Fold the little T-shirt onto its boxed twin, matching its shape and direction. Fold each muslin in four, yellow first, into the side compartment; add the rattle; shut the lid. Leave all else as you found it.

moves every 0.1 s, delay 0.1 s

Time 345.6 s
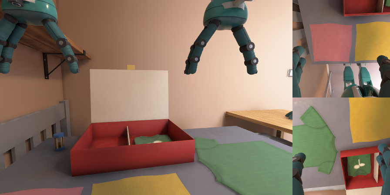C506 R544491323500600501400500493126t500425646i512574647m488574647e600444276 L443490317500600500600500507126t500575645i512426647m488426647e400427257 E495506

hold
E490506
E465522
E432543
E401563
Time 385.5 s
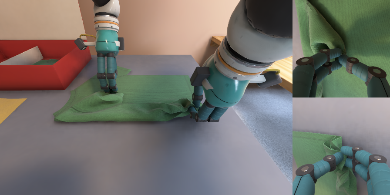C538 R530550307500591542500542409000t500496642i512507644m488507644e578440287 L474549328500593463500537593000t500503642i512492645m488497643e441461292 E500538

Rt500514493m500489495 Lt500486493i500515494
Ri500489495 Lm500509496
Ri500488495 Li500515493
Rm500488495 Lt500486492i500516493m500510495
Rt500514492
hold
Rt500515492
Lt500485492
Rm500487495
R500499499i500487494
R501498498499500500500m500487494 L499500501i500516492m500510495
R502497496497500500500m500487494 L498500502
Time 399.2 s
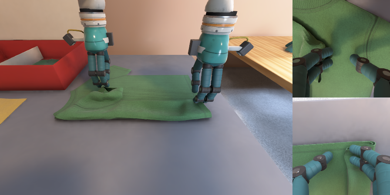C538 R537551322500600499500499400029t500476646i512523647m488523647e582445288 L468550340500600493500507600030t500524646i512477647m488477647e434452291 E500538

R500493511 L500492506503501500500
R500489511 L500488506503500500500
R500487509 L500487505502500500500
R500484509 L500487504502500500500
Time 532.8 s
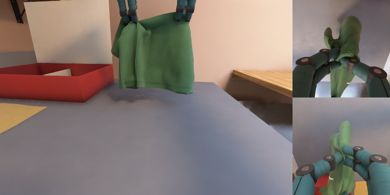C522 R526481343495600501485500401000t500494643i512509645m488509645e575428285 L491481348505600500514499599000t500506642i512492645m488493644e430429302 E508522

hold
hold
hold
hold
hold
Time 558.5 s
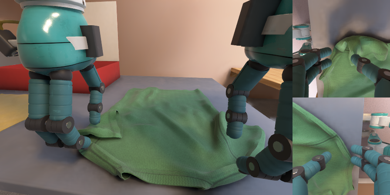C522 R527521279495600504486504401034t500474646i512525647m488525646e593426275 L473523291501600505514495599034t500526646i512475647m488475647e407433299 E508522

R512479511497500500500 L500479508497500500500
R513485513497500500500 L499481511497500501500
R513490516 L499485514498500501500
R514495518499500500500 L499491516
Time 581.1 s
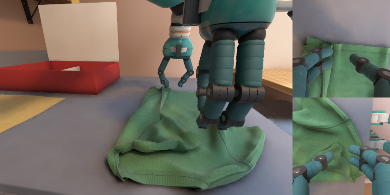C522 R523517291499600500486500401026t500478645i512521646m488521647e588424279 L524526361501598517599501486030t500524646i512477647m488477647e462457310 E508522

R524493507 L504480497
R524495507 L502482497
R522497505 L502485496
R519498504 L501488497
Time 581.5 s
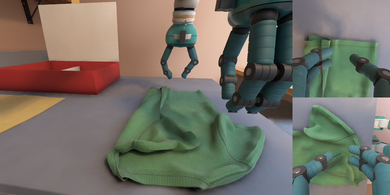C522 R533515294499600500486500401026t500478645i512521646m488521647e597424274 L525518359502599517599500485030t500524646i512477647m488477647e462453309 E508522

R511500503 L500494499
R504500501 L500498500
hold
hold
hold
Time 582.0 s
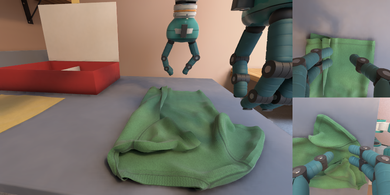C522 R533514292499600500486500401026t500478645i512521646m488521647e597425270 L523516357502599517599500485030t500524646i512477647m488477647e459451307 E508522

hold
B502498500
B503497500
B504496500
B504495500
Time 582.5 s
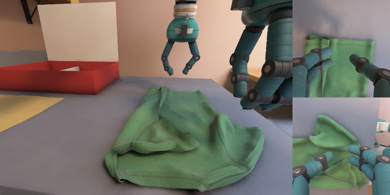C520 R536513296499600500484500401026t500478645i512521646m488521647e600423273 L526514361502599517599500484030t500524646i512477647m488477647e462450312 E508522

B505493500
B506493500
B506492500
B506492500
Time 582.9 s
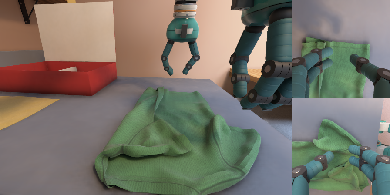C522 R539515295499600500486500401026t500478645i512521646m488521647e603425273 L528516360502599517599500486030t500524646i512477647m488477647e464452310 E508522

B507492500
R500500500 B507493500
B506493500
B506493500
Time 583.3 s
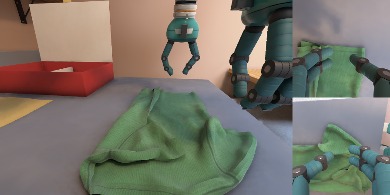C523 R541515293499600500485500401026t500478645i512521646m488521647e605425271 L531517358502599516599500485030t500524646i512477647m488477647e467452308 E508522

B505493500
B504494500
B504496500
B503497500
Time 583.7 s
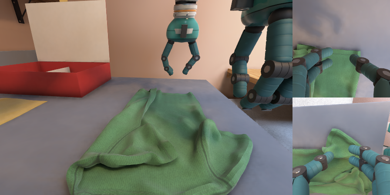C522 R537516292499600500485500401026t500478645i512521646m488521647e601426270 L527517357502599517599500485030t500524646i512477647m488477647e463453307 E508522

hold
hold
hold
hold
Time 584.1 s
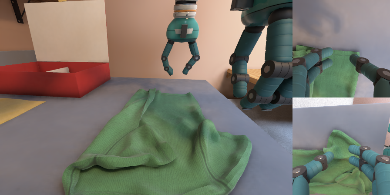C522 R537516291499600500485500401026t500478645i512521646m488521647e601426269 L526517356502599517599500485030t500524646i512477647m488477647e463453306 E508522

hold
hold
hold
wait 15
R502500501500496500500t500497500i500503500m500503500 L504501499
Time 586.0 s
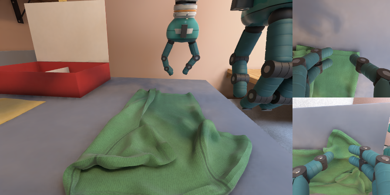C522 R537517293499600500484500401026t500478645i512521646m488521647e600428270 L527519358502599517599500484030t500524646i512477647m488477647e463454309 E508522

R504501501500491500500 L508501498499500500500
R505501502500488500500 L512502496498500500500
R505502502500486500500 L512503496
R505503502500484500500 L512505496498500501500
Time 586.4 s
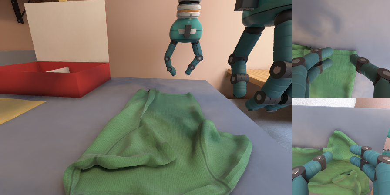C522 R538518294499600500501500400032t500475645i512524647m488524647e602429270 L531520357502599515599500484030t500524646i512477647m488477647e468456308 E508522

R505504502500483500500 L512506496
R504506503500482500500 L512507495498500500500
R503507502501481500500 L510507495498499500500
R502508502501481500500e499503502 L507509495497499500500
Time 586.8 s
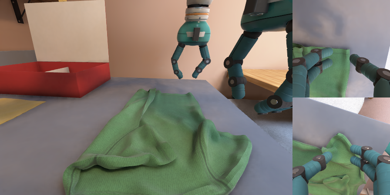C522 R540520295500600500524500403032t500475645i512524647m488524647e604432270 L535522355502599512599500484030t500524646i512477647m488477647e474459305 E508522

R501508502500481500500 L504509496
R500510502500481499500 L503510496498500500500
R499512501500482500500 L502511496498500501500
R498514501500484500500 L501512496498500501500
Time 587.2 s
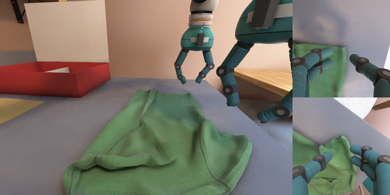C522 R540524295500600500550500414032t500475645i512524647m488524647e603434272 L537526353501600508599500485030t500524646i512477647m488477647e477462304 E508522

R498515501500485500500 L501512496498500500500
R497514501500488500500 L500510496498500500500
R497512501500490500500 L499508497
R498507500500494500500 L500505498
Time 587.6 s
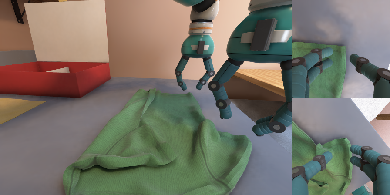C522 R539531296500600500568500427032t500475645i512524647m488524647e602438275 L537531351501600506599500485030t500524646i512477647m488477647e477465304 E508522

hold
hold
hold
R501503496 L499503500499500500500
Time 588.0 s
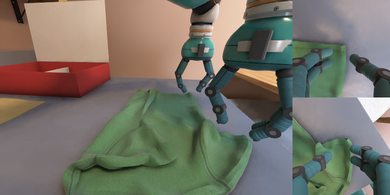C522 R539531296500600500570500428032t500475645i512524647m488524647e602438275 L538532351501600506599500485030t500524646i512477647m488477647e477465304 E508522

R502506492 L499506499498500500500
R502509492 L499509498498501500500
R502510495 L500510499498501500500
R501511498 L500509499498500500500
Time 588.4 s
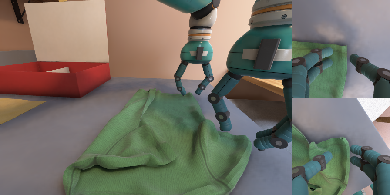C522 R540535293500600500569500428032t500475645i512524647m488524647e602440275 L537536350500600502599500484030t500524646i512477647m488477647e478468303 E508522

R500511500e499503503 L500507499
R500507500e499501502 L499504500499500500500
Re498500501 L500502500
hold
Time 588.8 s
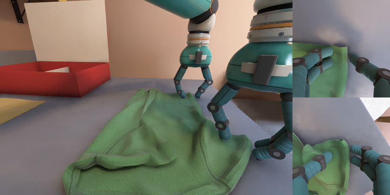C522 R540536291500600500570500429032t500475645i512524647m488524647e602440275 L537536349500600501599500485029t500524646i512477646m488477647e480468301 E508522

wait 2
L500501500
R500501500 L500502500
R500503500
R500504500 L500503500
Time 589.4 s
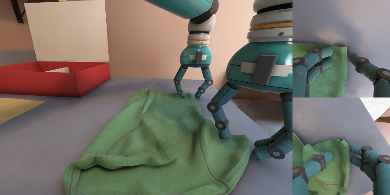C522 R540536291500600500570500429032t500475645i512524647m488524647e602440276 L537536349500600501599500485029t500524646i512477646m488477647e480468301 E508522

R500503500
R500503500
R500503500
R500504500 L500504500
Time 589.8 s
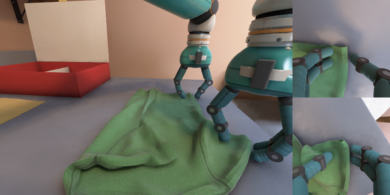C522 R540537292500600500570500429031t500476645i512524647m488524647e602441276 L537536349500600501599500485029t500524646i512477646m488477646e480468301 E508522

R500503500500500500500
Li500499501
Lt500499500
Rt500504499i500496499m500495499 Lt500496499i500502500m500502500
R500503501t500510497i500491497m500491497 L500503500t500497500
R499503501t500518494i500486496m500485496 L499503500t500494498i500504499m500504499
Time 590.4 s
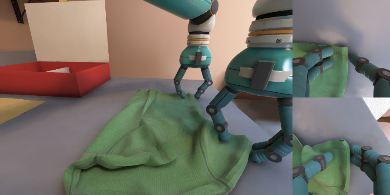C522 R540538292500600501570501429028t500477644i512522646m488522646e602441276 L537536349500600501599500485026t500522645i512478646m488478646e480468301 E508522

R499502501t500520492i500484495m500484495 L499503500t500498500i500502500m500502500
Rt500516494i500487496m500487496 L499503500t500495499i500503500m500503500
R499501502t500509498i500491498m500491498 L499503500t500488496i500509498m500509498
R499502502t500503501i500496500m500495500 L499503500t500480491i500516495m500516495
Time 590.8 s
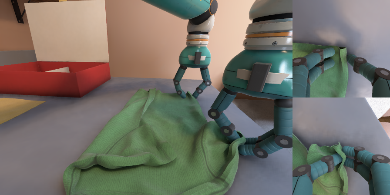C522 R540538292500600500570500429000t500495639i512508642m488509643e601441277 L536536349500600501599500485015t500515644i512483645m488483645e479468301 E508522

R499503502t500501501i500497500m500496500 L499503500t500481491i500516494m500516494
R499503502t500500501i500497500m500497500 L498502501t500487494i500512496m500512496
Rt500499501i500498500 L498501501t500491497
R499503502m500497500 L498502501
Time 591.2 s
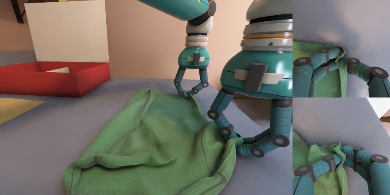C522 R539538293500600500570500429000t500495640i512508644m488509644e601441277 L535537349500600501599500485000t500504639i512492643m488492643e478468302 E508522

R499503502t500501501i500497500m500496500 L498503501t500490496i500509497m500509497
R498503502t500507497i500492497m500492497 L498504501i500510496m500510496
R498503502t500510496i500489496m500489496 L498504501t500489494i500511496
Rt500512494i500487495m500487495 L497504501m500510496
